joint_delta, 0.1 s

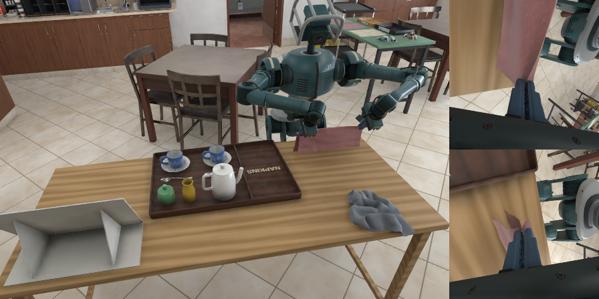R joints 97 33 -97 92 -54 104 -30, 375 -139 151, -57 0 -82, -82 -1 57, 3. L joints 99 35 -99 93 -53 104 -30, 371 147 152, -58 -1 -82, -82 -1 58, 3. Torso joints 352. Base. Camera 1500 -610 863, -83 9 -56, 13 99 -4

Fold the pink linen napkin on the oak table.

R485490494476484497481502 L484490495477484495483503 B500500500
